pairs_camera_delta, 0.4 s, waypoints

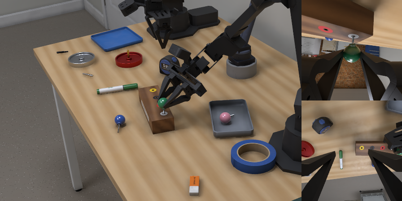R 25 -181 1519, 4 85 52, 26 50 -83, 66. L 35 4 1407, -71 70 -9, 52 43 -74, 30. Camera 1516, -8 -86 -50

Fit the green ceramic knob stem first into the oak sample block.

R: position x=+0 y=+0 z=+0 | L: position x=+1 y=+14 z=+8 rotation rx=+0.0 ry=-0.2 rz=+0.3 grip=-10
